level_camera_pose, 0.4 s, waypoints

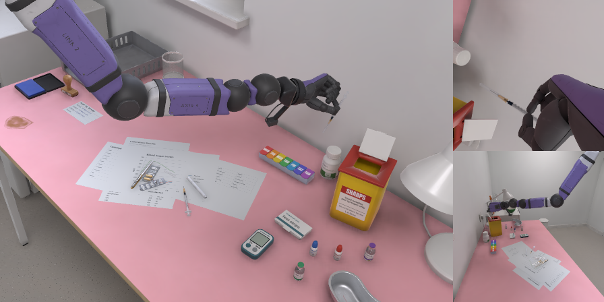R 328 690 1033, 91 34 -25, 27 0 96, 0, tips 18 39 104, 20 54 102, 7 32 73, -8 29 66, -17 31 58. Base. Camera 1732, 3 63 77, 100 -4 0
R582672508591534475527500596000t500500500i500500500m500500500r500500500l500500500 B500500500

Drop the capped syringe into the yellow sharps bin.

Rt500503498i501497498r500500498l501500501 B500395500
